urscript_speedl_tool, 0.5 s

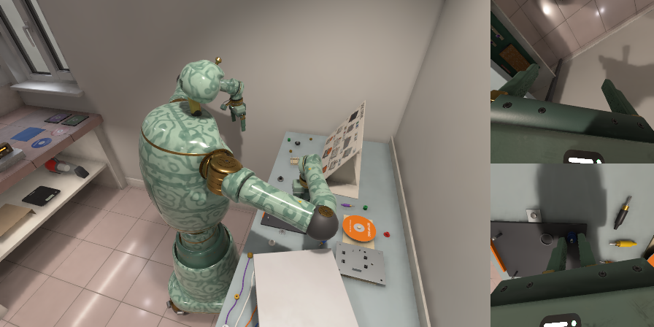R 204 819 727, 0 100 0, 100 0 -5, 21. L -76 723 1234, 1 100 1, -46 0 89, 110. Base. Camera 857, -3 63 78, 100 5 0

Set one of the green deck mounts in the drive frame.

speedl(in_tool([0.001, 0.012, -0.193, 0.00, 0.00, 0.02]), a=5) # right
rq_move(182) # right
speedl(in_tool([0.000, 0.000, 0.000, 0.00, 0.00, 0.00]), a=5) # left
rq_move(0) # left
set_base([0.000, 0.000, 0.000])
